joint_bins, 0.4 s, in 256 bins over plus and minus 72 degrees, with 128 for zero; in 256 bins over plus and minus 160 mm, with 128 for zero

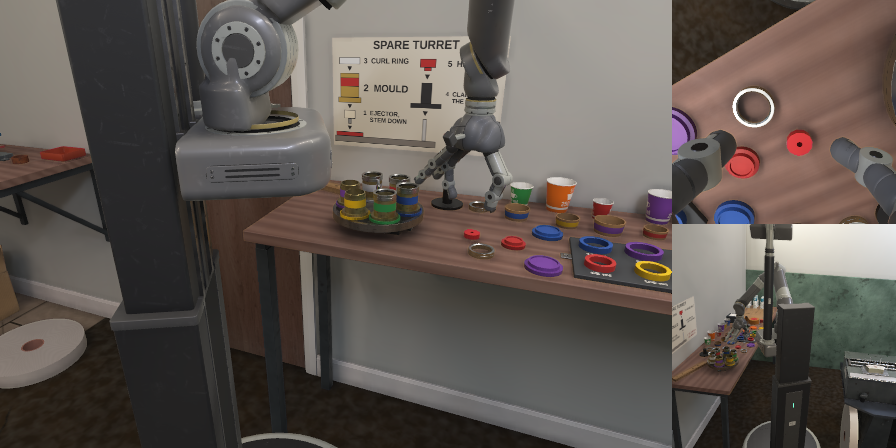R joints 10 46 45 116 -63 47 -65, 488 220 126, 0 0 -100, -52 86 0, 76, tips 0 -51 175, 30 125 157, 0 49 178, -30 125 157. Torso joints 890. Base. Camera 115 -693 458, 8 92 -39, 100 -9 -1

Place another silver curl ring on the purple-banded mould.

127 141 117 122 119 119 121 129 128 128 128 128 128 128 128 128 128 128 128 128 128 128 128 128
